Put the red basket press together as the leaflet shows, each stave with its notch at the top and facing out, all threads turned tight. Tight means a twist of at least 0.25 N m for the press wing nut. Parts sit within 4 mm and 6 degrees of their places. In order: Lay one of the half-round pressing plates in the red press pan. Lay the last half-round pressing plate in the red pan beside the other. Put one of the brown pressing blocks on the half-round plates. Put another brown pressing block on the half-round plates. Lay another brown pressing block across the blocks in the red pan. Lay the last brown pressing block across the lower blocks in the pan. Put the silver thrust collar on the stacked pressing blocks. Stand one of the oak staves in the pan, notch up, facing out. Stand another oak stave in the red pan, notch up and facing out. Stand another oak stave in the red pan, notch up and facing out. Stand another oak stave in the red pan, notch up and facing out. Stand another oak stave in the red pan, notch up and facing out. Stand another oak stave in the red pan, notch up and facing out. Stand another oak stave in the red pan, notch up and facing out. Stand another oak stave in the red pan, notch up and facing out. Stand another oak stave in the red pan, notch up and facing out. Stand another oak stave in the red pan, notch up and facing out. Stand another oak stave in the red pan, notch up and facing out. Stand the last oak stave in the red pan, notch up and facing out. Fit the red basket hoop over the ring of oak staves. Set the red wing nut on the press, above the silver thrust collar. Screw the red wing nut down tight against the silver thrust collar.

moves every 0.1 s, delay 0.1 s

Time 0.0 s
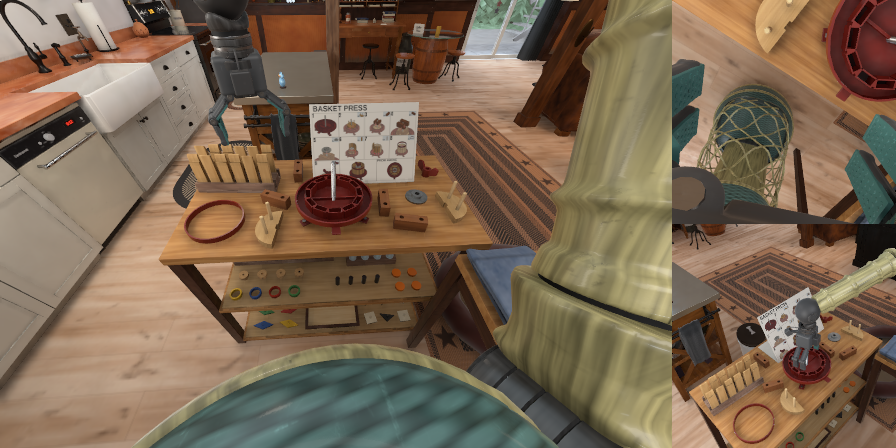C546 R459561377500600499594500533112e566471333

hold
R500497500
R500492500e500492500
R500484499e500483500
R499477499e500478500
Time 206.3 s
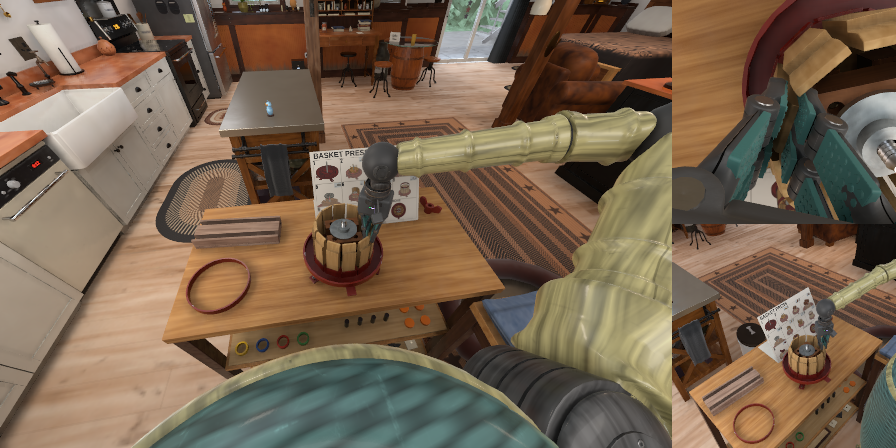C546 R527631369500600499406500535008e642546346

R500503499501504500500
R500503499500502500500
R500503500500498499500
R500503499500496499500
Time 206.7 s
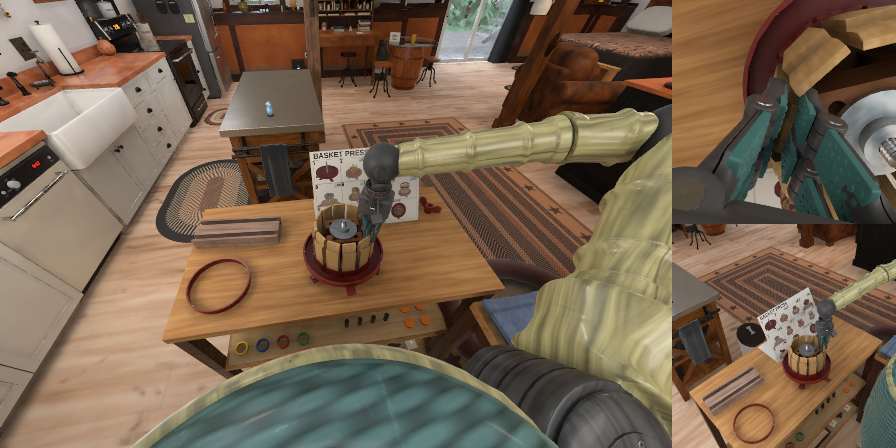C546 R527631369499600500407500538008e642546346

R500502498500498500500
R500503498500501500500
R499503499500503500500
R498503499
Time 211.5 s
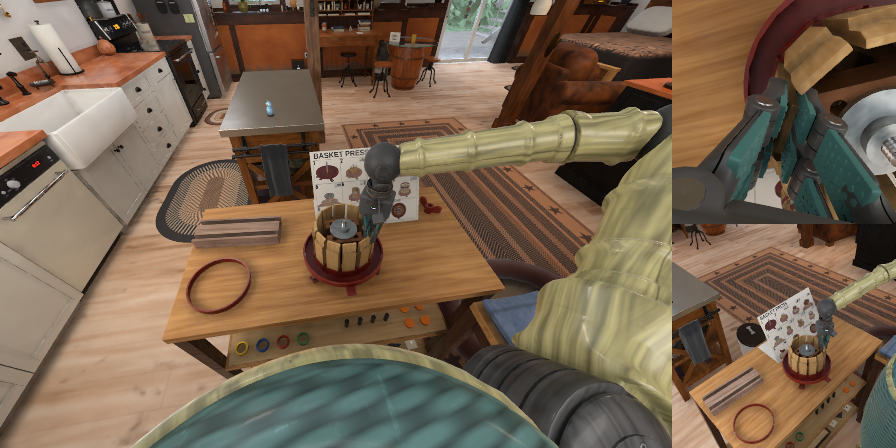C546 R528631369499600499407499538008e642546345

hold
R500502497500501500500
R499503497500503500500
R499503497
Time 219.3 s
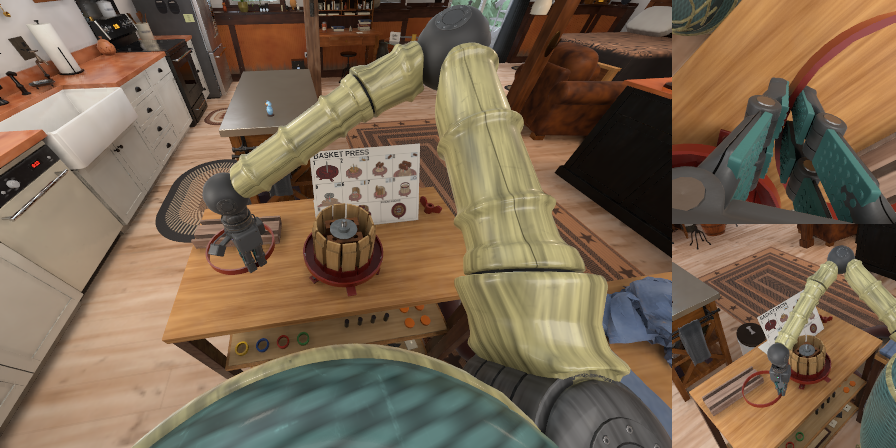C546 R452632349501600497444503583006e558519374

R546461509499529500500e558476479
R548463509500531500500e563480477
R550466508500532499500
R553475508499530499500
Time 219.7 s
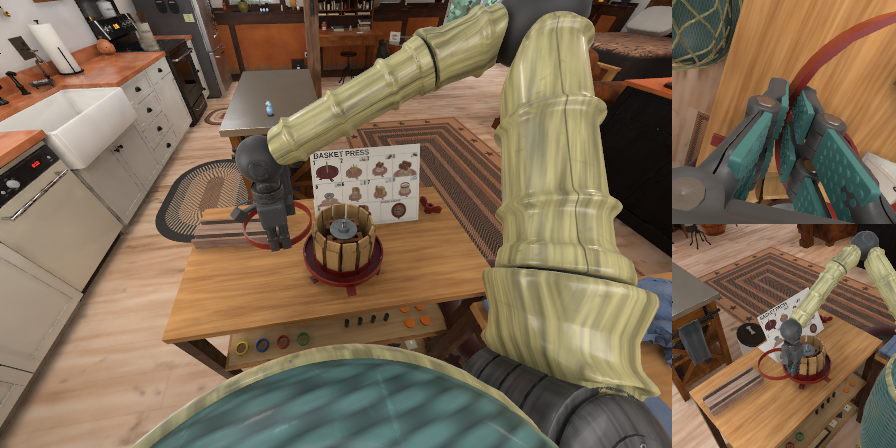C546 R474614352500600494493506600006e585510364

R553484510500528500500e563498474
R550498509500526500500
R544509508500523499500
R528514505500514499500
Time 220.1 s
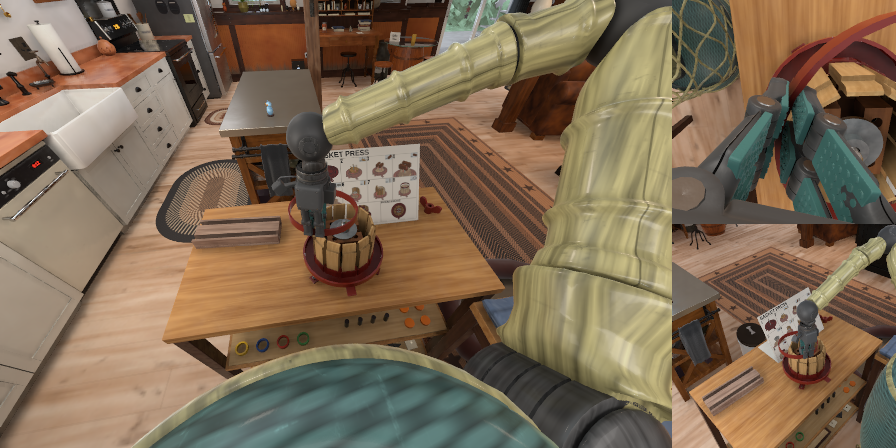C546 R493612355497600493528508596006e609512354

R514513502501506499500
R504508501e503504501
hold
R500499500
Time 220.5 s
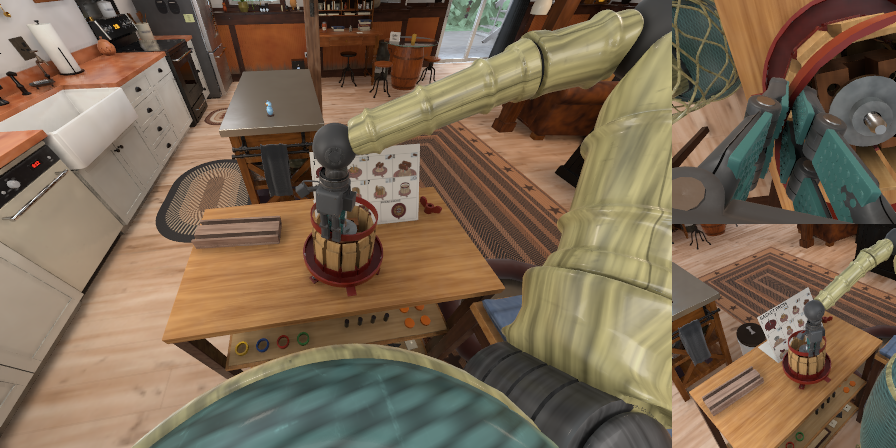C546 R499617356497600492536508593006e613515354

hold
R500499500502500499500
R499500499
R498502498503500499500
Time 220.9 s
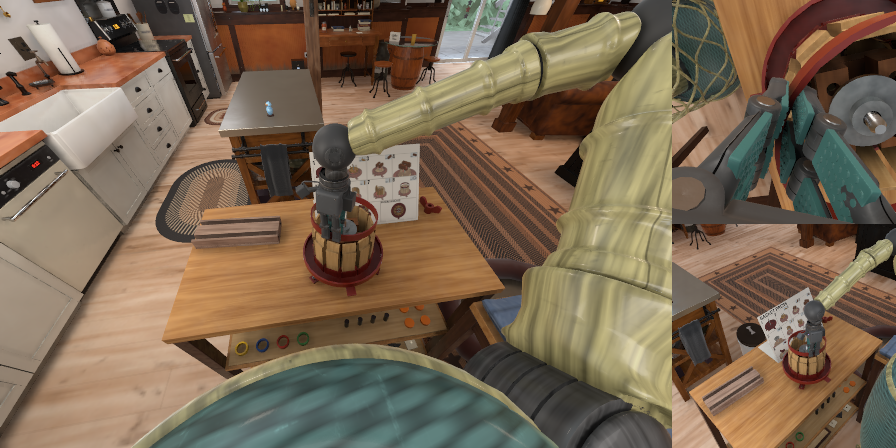C546 R500617356497600493536507593006e612514354

R499504498
R500505499
R500505500
R500504500
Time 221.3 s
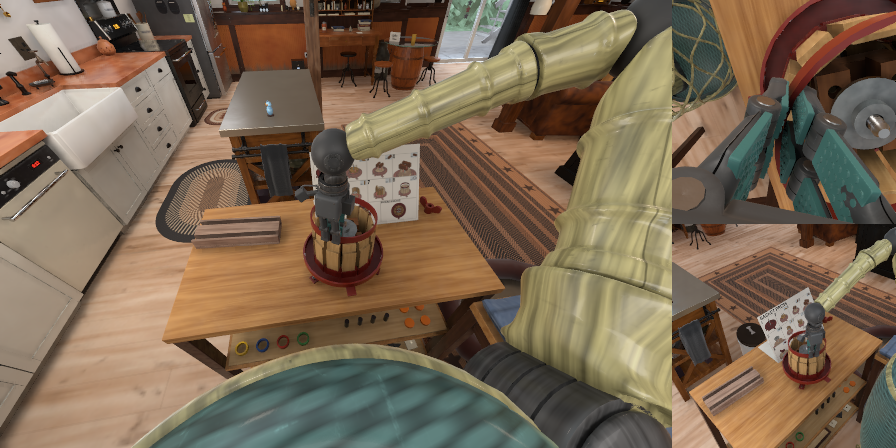C546 R499619356497600495536506593006e611514355

R500504500
R500504500
R499504500
R499504500
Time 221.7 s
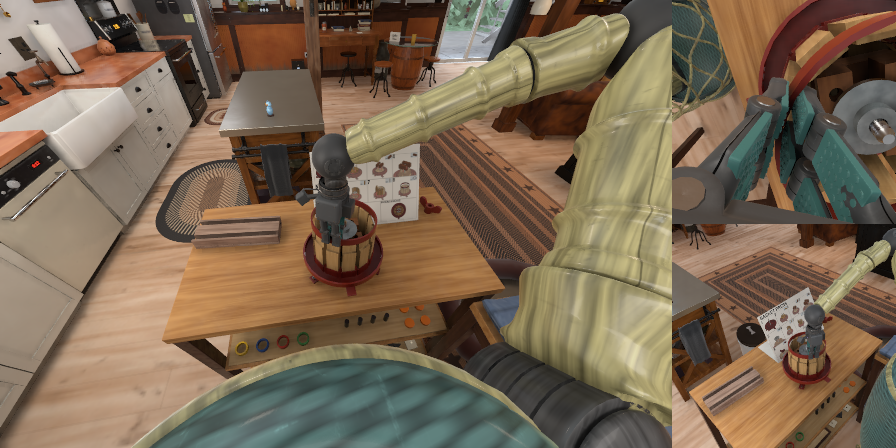C546 R499622356498600495536506593006e610515356

R499504499
R500504499
R500504499
R500502500
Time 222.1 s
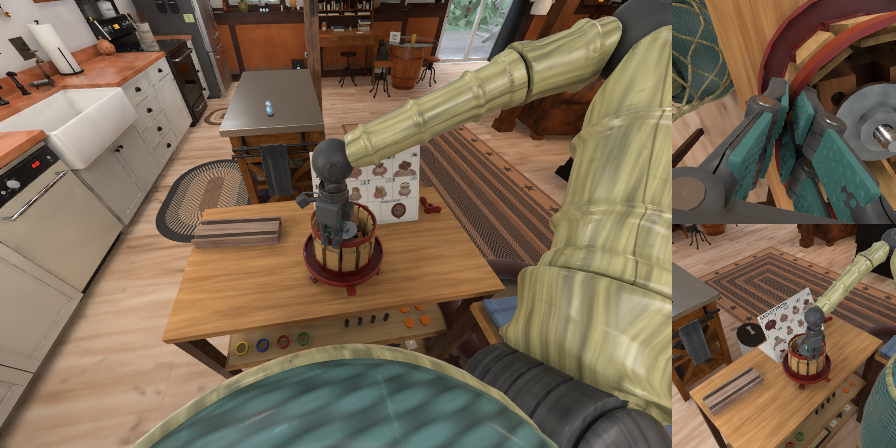C546 R499624356497600495537506593006e609515356

hold
hold
R500498499501500500517
R500499500500500500500
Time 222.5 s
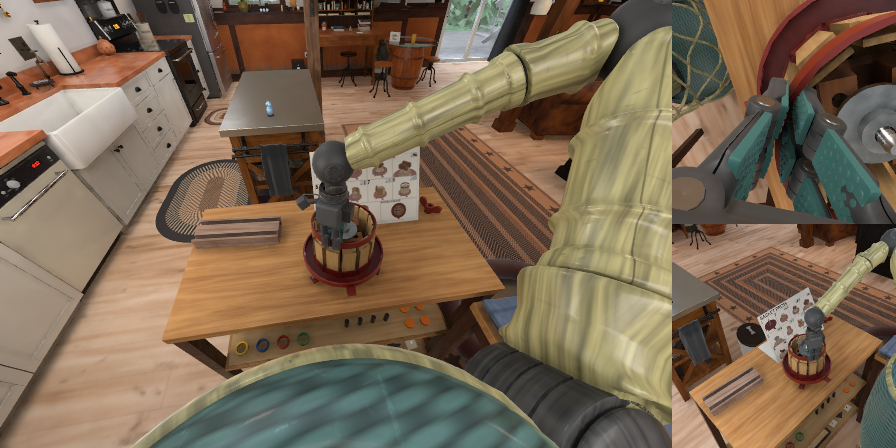C546 R499625356497600495537506593009e609516356

hold
hold
hold
R499497499
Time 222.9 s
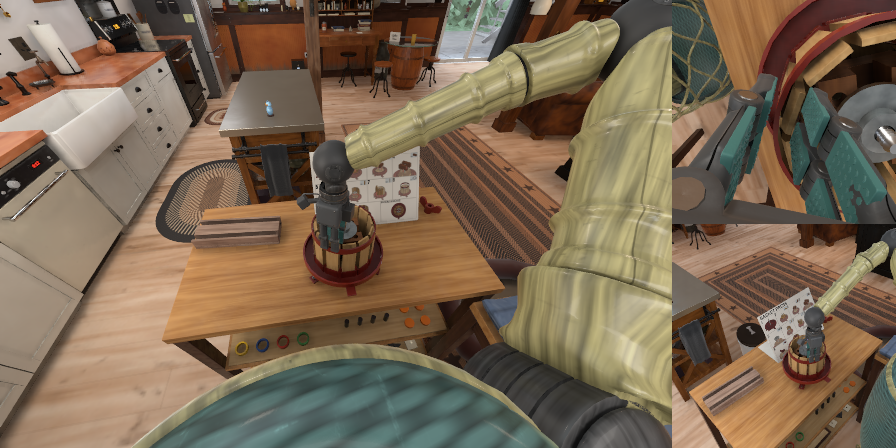C546 R499625356497600494537506593024e609516356

R499492499e503500498
R500488500
R500487500
R500490499
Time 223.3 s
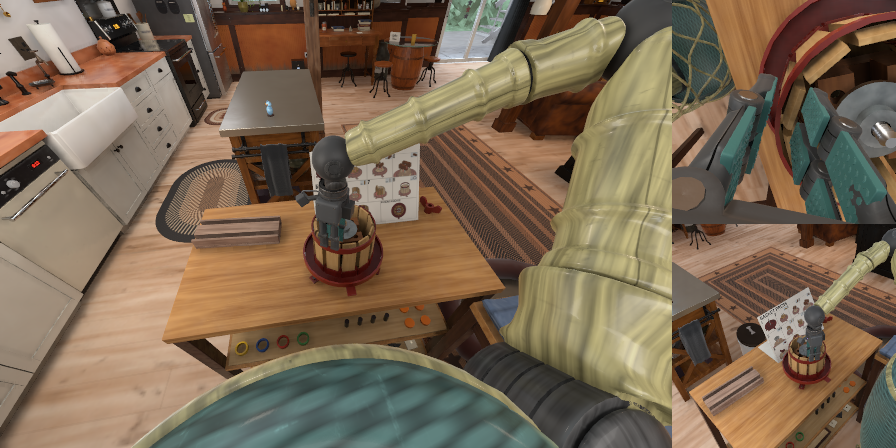C546 R499621356497600495536506593024e611514355

hold
hold
R500499501
R504494504500501500500
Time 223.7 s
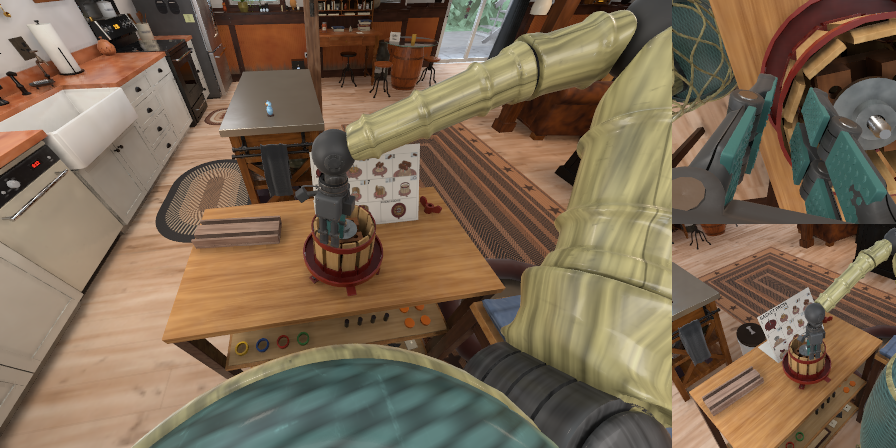C546 R499619356497600494536506593024e611514354

R511489509500502500500
R525488520501504500500e530509486
R538489532501507499500e541516481
R546491539501508499500e544520478
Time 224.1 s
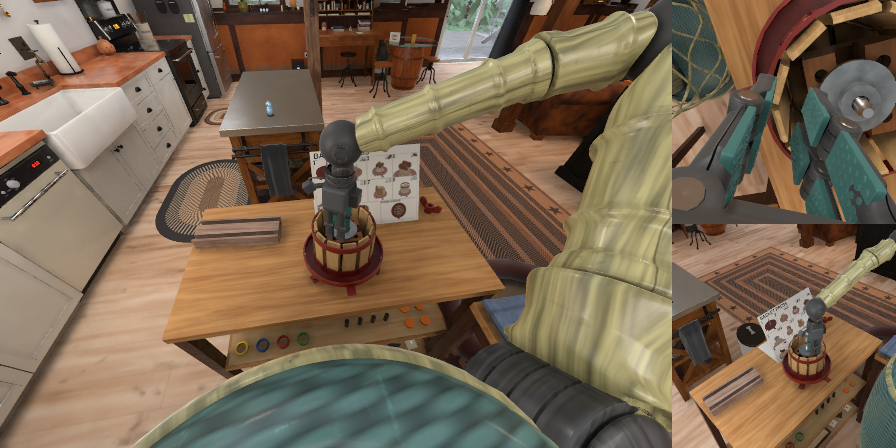C546 R507615363497600495541505591024e623518349

R549494541501509499522e542522478
R548498541501509499500e538523480
R549504541501509499500e532525482
R549511541501509498500e528525484
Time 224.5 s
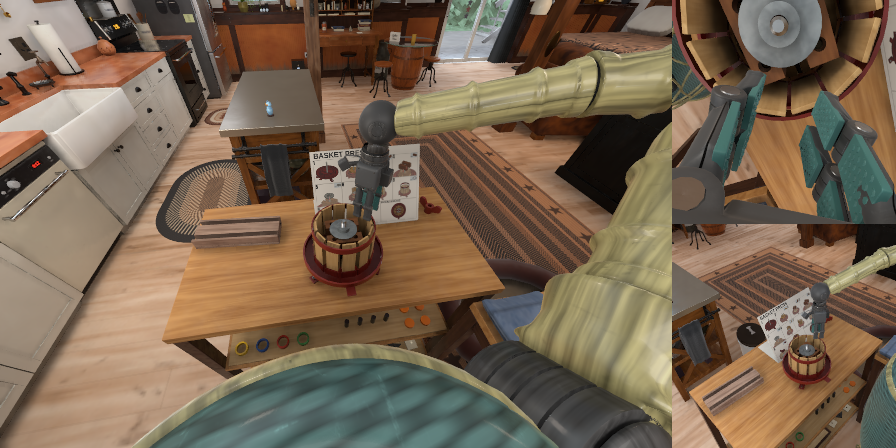C546 R531614382497600496554505584046e640529339

R549515541502509498500e523524487
R547518540502509498500e519522489
R547519540501509498500e516521491
R547519540501509498500e513519493
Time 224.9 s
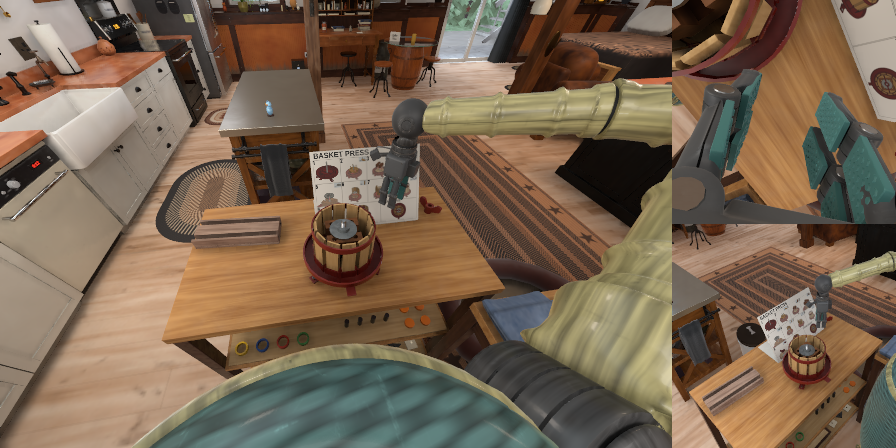C546 R549620397498600498563503577046e649539334

R547519540502509498500e511516494
R547521539502509498500e508514496
R547522539502508498500e505514499
R546523540501507499500
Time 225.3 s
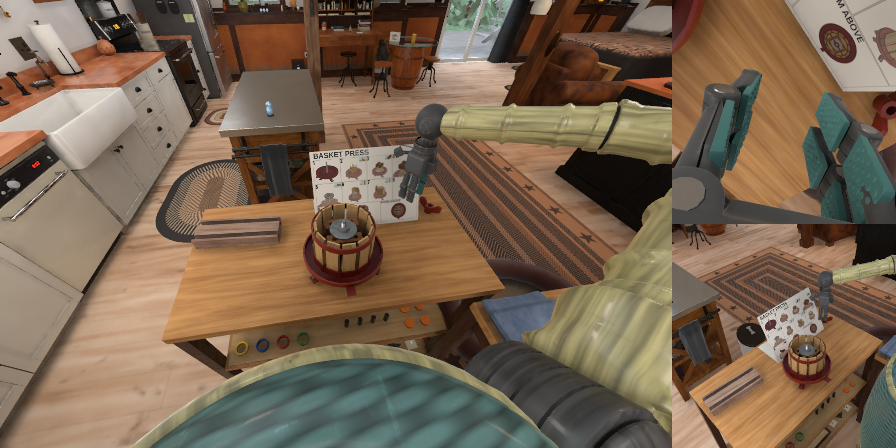C546 R572630417499600499574501567046e653546332

R545525539501505499500
R545527538
R544528537e495509510
R542528536e493509512
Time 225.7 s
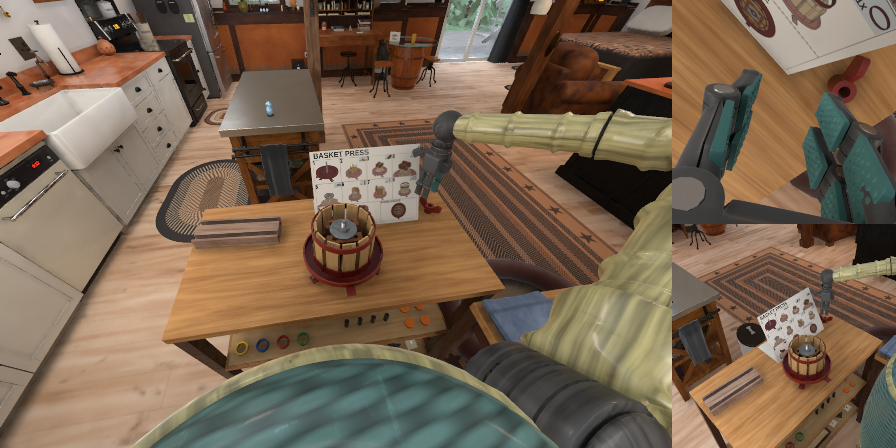C546 R590640431499600499577501564046e652549335

R538526533e491507513
R528519525e492505511
R517512516
R507504508
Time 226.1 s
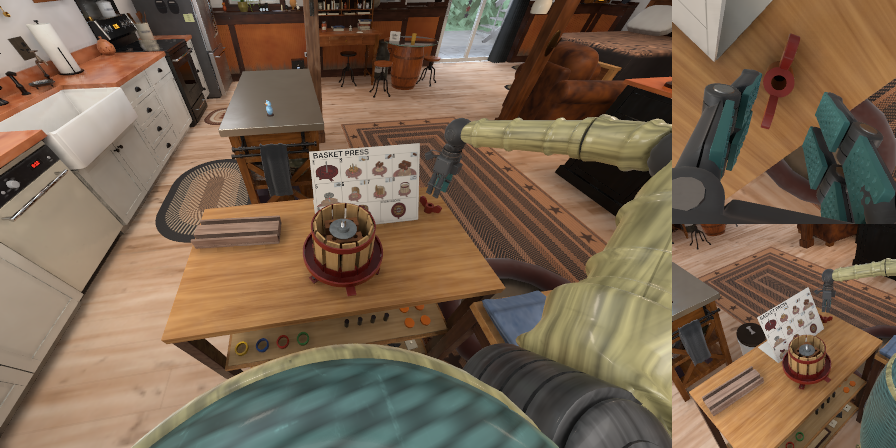C546 R605651444499600499577501564046e648552340

R500500502
hold
hold
R498498499
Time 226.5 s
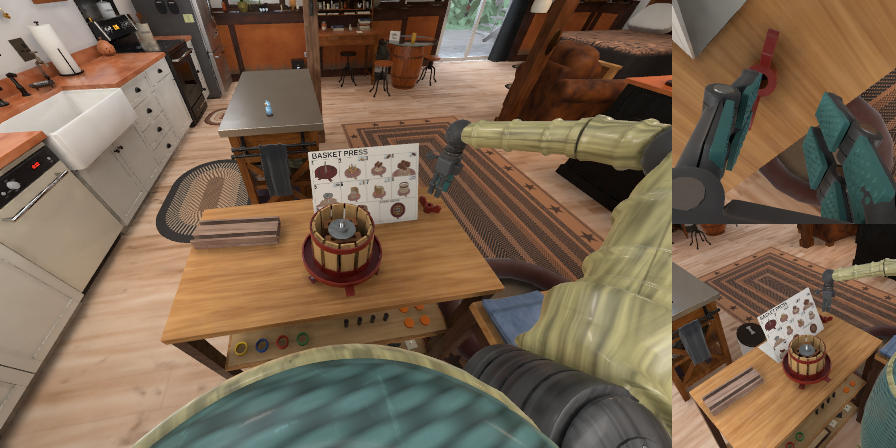C546 R604652444500600500577500564046e646551340

hold
R498498499
R498498499
hold
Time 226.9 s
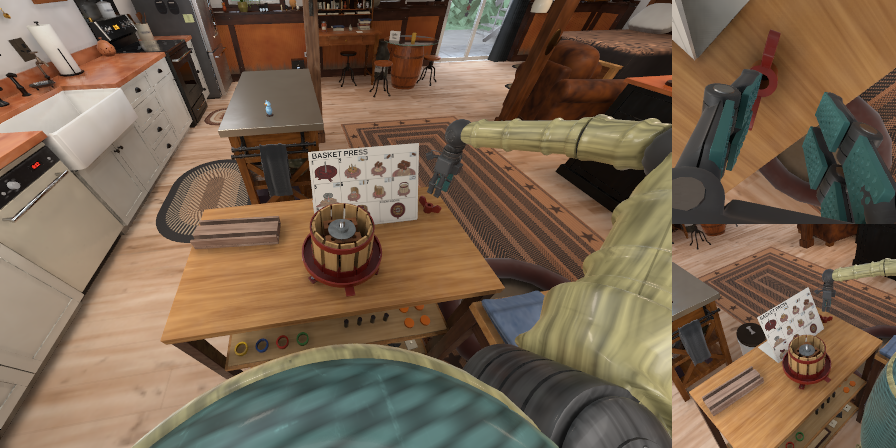C546 R604651444500600500577500564046e647551340

hold
hold
hold
R496503496500501500500
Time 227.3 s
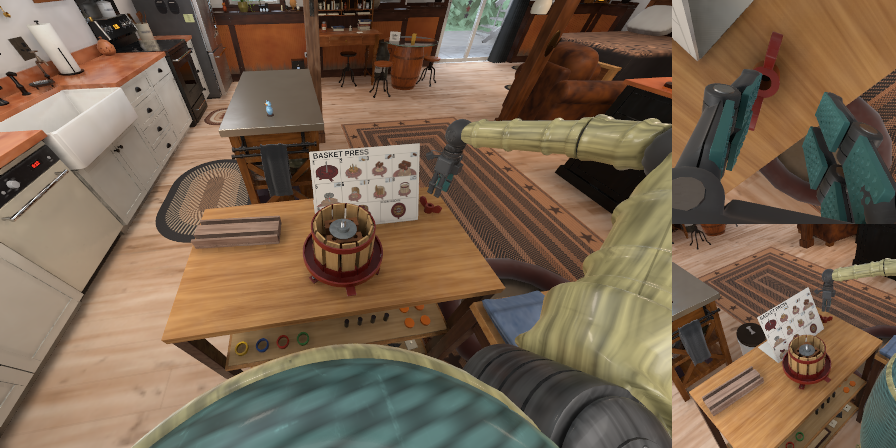C546 R605651444500600500577500564046e648551340

R492507492500502500500
R490518491500502500500
R490528492500502500500
R493532495e496509507
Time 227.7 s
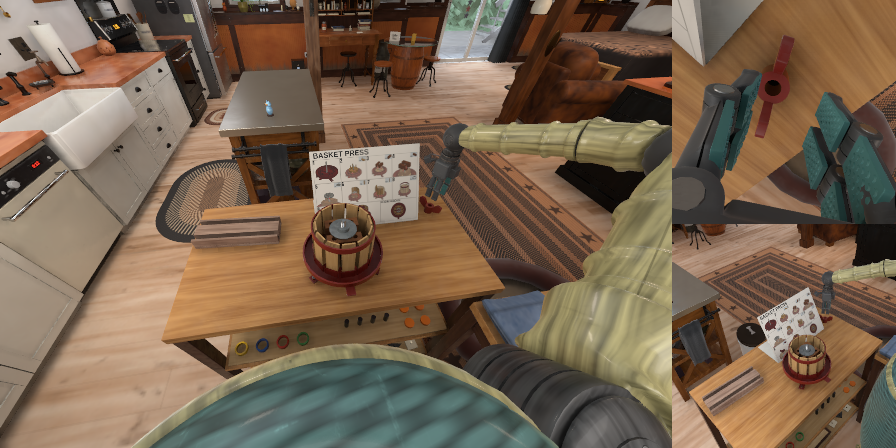C546 R602657441500600500579500562046e647552341

R497530498e496510507
R499522499e497507505
R500513499
R500508499
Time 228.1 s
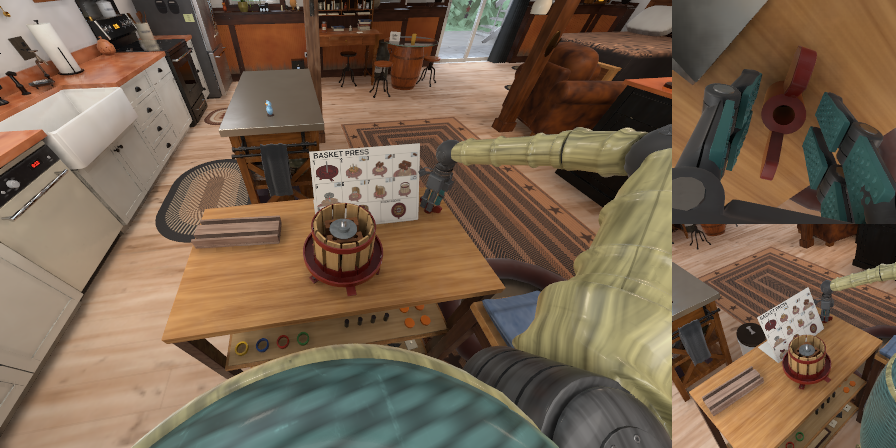C546 R601668441500600500579500561046e646555344

R500507499500500500460
R499504500500500500460
R499501500500500500460
R499499499501500500490
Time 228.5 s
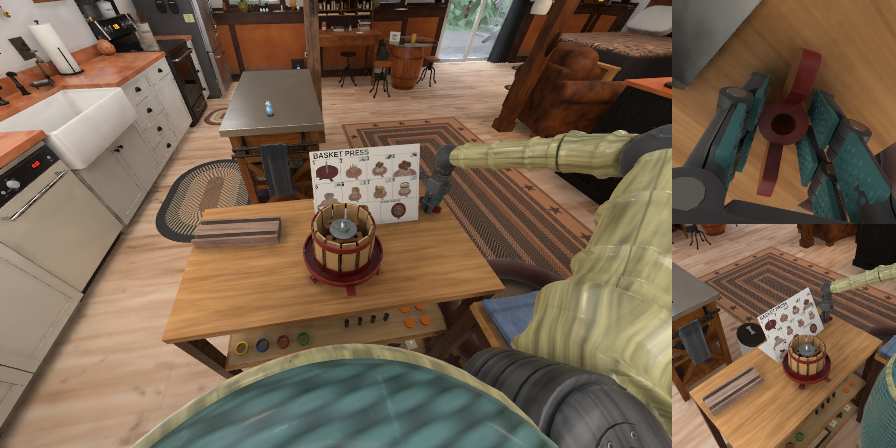C546 R602671441500600499579500561029e645556345

R499498499501500500490
R499490499500500500490
R499479500
R498461499
